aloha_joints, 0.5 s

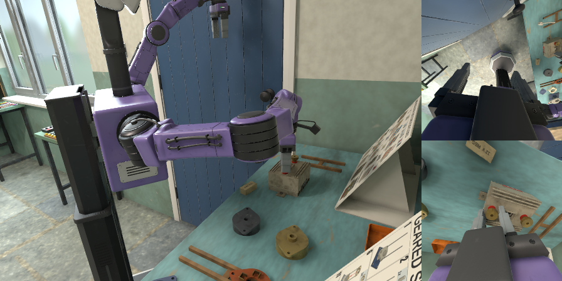R joints 105 51 75 103 -50 -102 -71, 506 -214 97, 0 0 -100, 46 89 0, 32. L joints 153 6 1 36 65 -161 67, 509 300 503, 0 0 -100, 0 -100 0, 94. Torso joints 672. Base. Camera 25 -925 543, 29 88 -37, 94 -34 -8
[2.677, 0.098, 0.016, 0.625, 1.139, -2.809, 1.167, 1.00, 1.827, 0.887, 1.312, 1.797, -0.877, -1.781, -1.232, 0.34, 0.672, 0.000, 0.000, 0.000]

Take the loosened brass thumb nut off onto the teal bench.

[2.675, 0.098, 0.017, 0.620, 1.149, -2.820, 1.177, 1.00, 2.005, 0.838, 1.095, 1.792, -0.829, -1.646, -0.050, 0.34, 0.671, 0.000, 0.000, 0.000]
